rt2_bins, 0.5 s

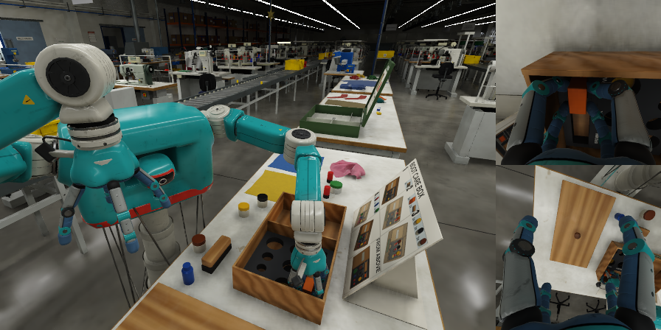R 461 -147 370, 0 0 -100, 0 100 0, 126, tips 0 -73 123, 72 0 123, 0 72 123, -72 0 123. L 567 212 58, 9 6 -99, -31 -95 -8, 30, tips 0 22 122, 23 0 122, 0 -22 122, -23 0 122. Base. Camera 841 -176 616, -73 53 -43, 59 81 -1

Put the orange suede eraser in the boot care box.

0 128 128 128 128 128 128 0 128 128 128 128 128 128 128 128 128 128 128 128 127 128 122 128 128 128 224 128 130 130 131 128 130 128 126 130 125 128 130 128 128 128
